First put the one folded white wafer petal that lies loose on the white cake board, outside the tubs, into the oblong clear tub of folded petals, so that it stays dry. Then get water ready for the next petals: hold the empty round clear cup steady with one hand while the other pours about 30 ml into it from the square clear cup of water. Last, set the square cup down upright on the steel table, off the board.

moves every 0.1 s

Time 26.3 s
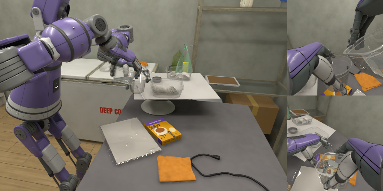C526 R483571448494597523599502516082t515496625i521599626m504589626r487590622e417542375 L496587464533580449407538499085t515505625i521399626m504412626r488411621e475551561

hold
hold
hold
hold
hold
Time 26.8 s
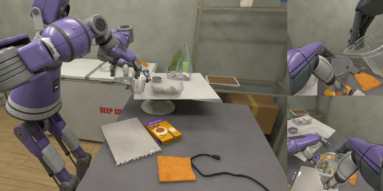C526 R483571448494597523599502516082t515496625i521599626m504589626r487590622e417542375 L496587464533580449407538499085t515505625i521399626m504412626r488411621e475551561

hold
hold
hold
hold
hold
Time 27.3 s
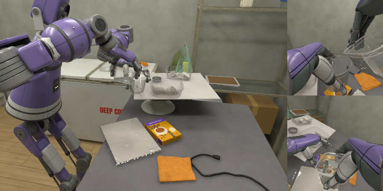C526 R483571448494597523599502516082t515496625i521599626m504589626r487590622e417542375 L496587464533580449407538499085t515505625i521399626m504412626r488411621e475551561

hold
hold
hold
hold
Ri499497501
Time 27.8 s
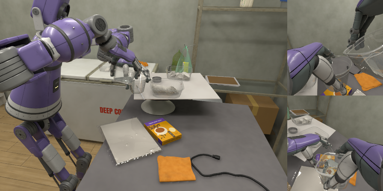C526 R483571448494597523599502516082t515496625i521599626m504589626r487590622e417542375 L496587464533580449407538499085t515505625i521399626m504412626r488411621e475551561

hold
hold
hold
hold
hold
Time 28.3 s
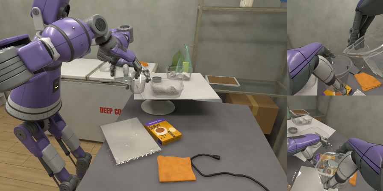C526 R483571448494597523599502516082t515497625i521599626m504589626r487590622e417542375 L496587464533580449407538499085t515505625i521399626m504412626r488411621e475551561

hold
hold
hold
hold
hold
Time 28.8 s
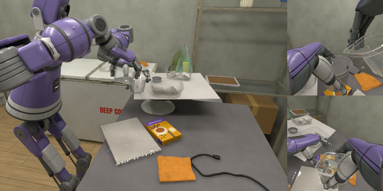C526 R483571448494597523599502516082t515497625i521599626m504589626r487590622e417542375 L496587464533580449407538499085t515505625i521399626m504412626r488411621e475551561

hold
hold
hold
hold
hold
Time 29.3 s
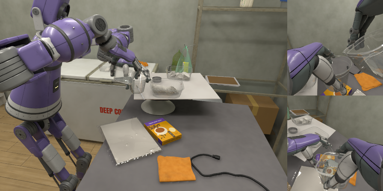C526 R483571448494597523599502516082t515497625i521599626m504589626r487590622e417542375 L496587464533580449407538499085t515505625i521399626m504412626r488411621e475551561

R501499501498500501500
R501498503497500502500
R503497505495501503500
R504497506492502504500
R505496508491501505500
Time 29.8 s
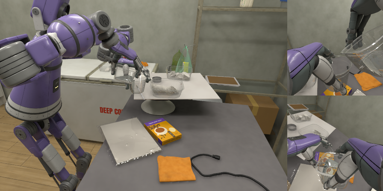C526 R484570449490598515599508514082t515497625i521599626m504589626r487590622e422539378 L496587464533580449407538499085t515505625i521399626m504412626r488411621e475551561

R505495509490501505500
R505495508491501504500
R505495508493500504500
R504496506495500503500
R502498504497500502500
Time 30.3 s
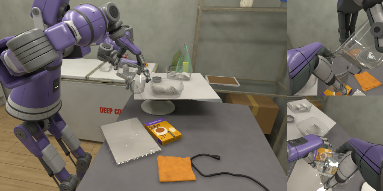C526 R487567453482598502598518512082t515497625i521599626m504589626r487590622e430533387 L496587464533580449407538499085t515505625i521399626m504412626r488411621e475551561

hold
hold
hold
hold
hold
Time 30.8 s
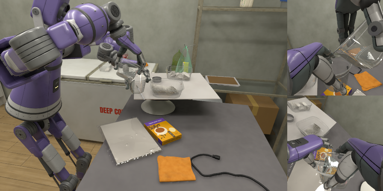C526 R487567453481598501598518512082t515497625i521599626m504589626r487590622e431532388 L496587464533580449407538499085t515505625i521399626m504412626r488411621e475551561

hold
hold
hold
hold
hold
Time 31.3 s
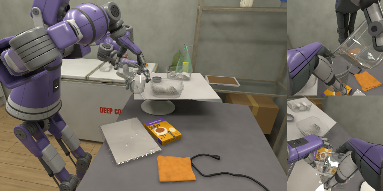C526 R487567453482598501598518512082t515497625i521599626m504589626r487590622e431532388 L496587464533580449407538499085t515505625i521399626m504412626r488411621e475551561

hold
hold
R500500500499499502500
R501501501499499503500
R501501502498499504500
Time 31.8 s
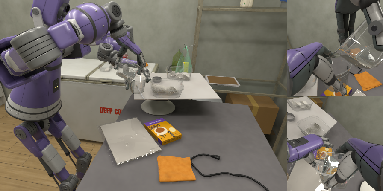C526 R487567453479598500597521512082t515497625i521599626m504589626r487590622e432532389 L496587464533580449407538499085t515505625i521399626m504412626r488411621e475551561

R501501502497498505500
R501500502496499505500
R501500503495500504500
R501499502495500503500
R502499502495500503500
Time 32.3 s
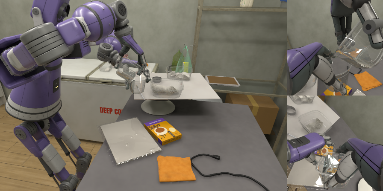C526 R487568454472596492595529512082t515497625i521599626m504589626r487590622e436530393 L496587464533580449407538499085t515505625i521399626m504412626r488411621e475551561

R502499502495500503500
R502499503495500503500
R502498503495500503500
R501499503495500503500
R501499502495500503500
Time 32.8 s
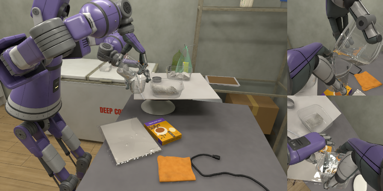C526 R488567455466593484593535509082t515497625i521599626m504589626r487590622e439527399 L496587464533580449407538499085t515505625i521399626m504412626r488411621e475551561

R502499501496500503500
R502499502496499503500
R501499502497500502500
R500500502498500501500 Lt500487502i500509502m500506498r500501500
R500500500
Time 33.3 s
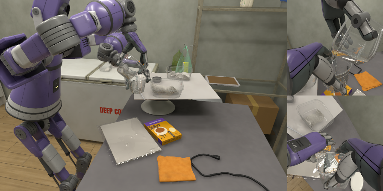C526 R488567456462590478591540506082t515497625i521599626m504589626r487590622e442526403 L496587464533580449407538499084t515504625i521399626m504412626r488411621e475551561

Re498498499
hold
Ri499498500
hold
hold
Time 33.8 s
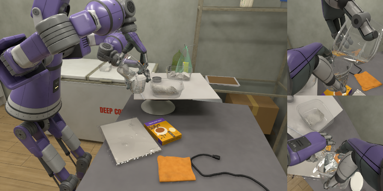C526 R488567455462590478591540507083t515497625i521600626m504589626r487590622e441525403 L496587464533580449407538499081t515501626i521399626m503412625r488412621e475551561

hold
hold
hold
R499500499503500499500
R498501498505500497500
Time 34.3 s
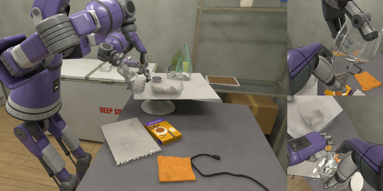C526 R488567455463590479592539507083t515497625i521599626m504589626r487590622e441526403 L496587464533580449407538499081t515501626i521399626m503412625r488412621e475551561

R497502495509500494500 L500500500
R496502494513500491500
R494503491515500490500
R493503489515500490500
R492505488516500490500
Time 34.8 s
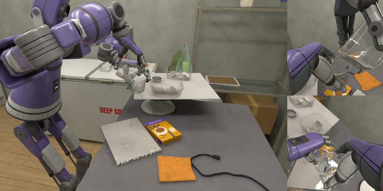C526 R486568452477597500596523514083t515497625i521599626m504589626r487590622e432533388 L496587464533580449407538499081t515501626i521399626m503412625r488412621e475551561

R491505487516500489500
R490506486516500489500e463521469
R490506486516500489500
R491508487516500490500
R493508489516500490500 Lt500492502i499510502
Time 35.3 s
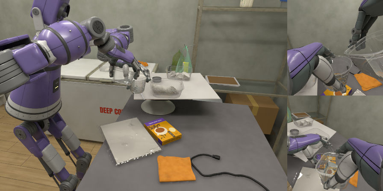C526 R482572447497596529598498517083t515497625i521599626m504589626r487590622e412545372 L496587464533580449407538499081t515501626i521399626m503412625r488412621e475551561

R494507490516500490500
R494508491516500490500
R494508491515500490500
R494507492514500491500
R496505494511500493500
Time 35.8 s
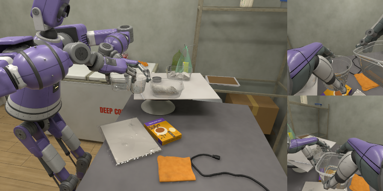C526 R480575443513583554596476514083t515497625i521599626m504589626r487590622e393555366 L496587464533580449407538499083t515503626i521398625m503411625r488412621e475551561

R497504496507500495500
R499502498
hold
R500500500
hold
